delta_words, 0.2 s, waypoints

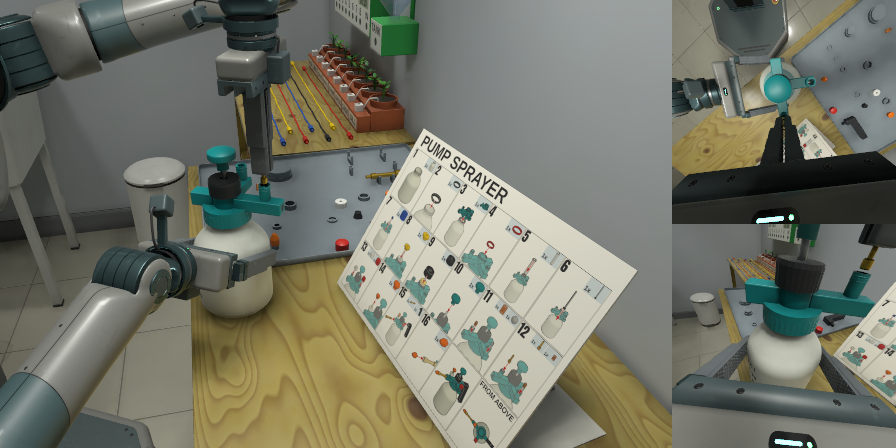R -167 500 755, 28 42 87, 95 0 -31, 117. L -107 338 736, 0 100 0, 27 0 96, 4. Base. Camera 593, 0 51 86, 100 0 0

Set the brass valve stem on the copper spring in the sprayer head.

R right 0 tipaway 0 close 10 L down 4 close 3 B500500500
